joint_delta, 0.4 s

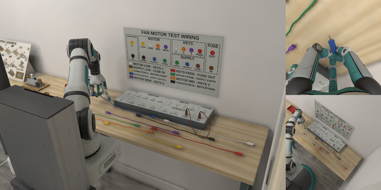R joints -35 53 66 0 61 34, 620 389 57, 0 0 -100, 100 1 0, 0, tips 0 -4 133, 11 -3 148, 5 6 134, -5 5 134, -110 -36 130. Torso joints 604. Base. Camera -489 -626 814, 75 47 -46, 50 -86 -5

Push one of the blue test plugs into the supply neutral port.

R515427534502537493507t500516482i486503493m487485483r512486484l498499499 B500500500
